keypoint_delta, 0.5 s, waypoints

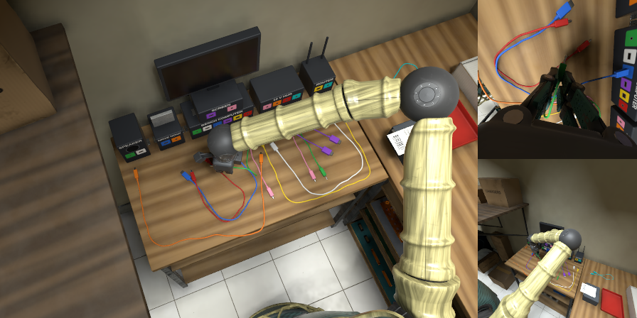R -53 1219 482, -3 99 10, 15 -9 98, 10. Camera 1320, -1 92 38, 100 1 0

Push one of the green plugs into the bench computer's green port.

R452519542487497514513502474
